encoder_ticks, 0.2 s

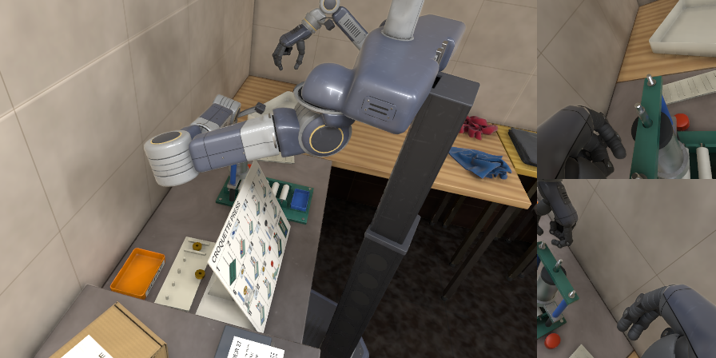R joints 78 71 -57 104 93 -92 -23, 422 -311 1238, 0 0 -100, 71 71 0, 42, tips 15 18 125, 24 76 125, 7 75 125, -10 41 66, -22 39 59. L joints 36 74 -104 103 59 -43 39, 432 -9 1053, -14 -15 -98, -74 67 0, 13, tips 17 -27 106, 18 -67 107, 7 -43 74, -10 -41 65, -21 -39 59. Torso joints 756. Base. Camera -123 825 1744, 34 -69 -63, -85 -52 10
2934,2855,1402,3232,3110,1002,1786,42,15,18,125,24,76,125,7,75,125,-10,41,66,-22,39,59,2460,2886,863,3220,2715,1556,2487,13,17,-27,106,18,-67,107,7,-43,74,-10,-41,65,-21,-39,59,756,0,0,2048

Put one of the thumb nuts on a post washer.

2933,2855,1402,3232,3110,1002,1786,43,15,18,125,24,76,126,7,75,125,-10,40,65,-21,39,59,2460,2886,863,3220,2715,1557,2487,29,18,-15,120,18,-83,122,5,-48,97,-10,-40,65,-21,-39,59,756,0,0,2048
